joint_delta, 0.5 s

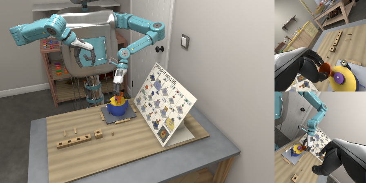R joints 101 27 -77 68 118 -82 -46, 520 -96 450, 0 0 -100, 0 100 0, 25, tips 15 19 124, 15 75 125, 6 43 74. L joints 91 36 -109 114 45 -53 67, 455 74 209, -1 0 -100, -86 50 1, 31, tips 15 -24 124, 24 -70 125, 6 -70 125. Torso joints 413. Base. Camera 1429 -210 881, -77 32 -55, 38 93 1

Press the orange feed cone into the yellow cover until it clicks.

R500497500494500499497500t500500500i500500500m500500500 L481500496492479508504501t500500500i500500500m500500500 B500500500
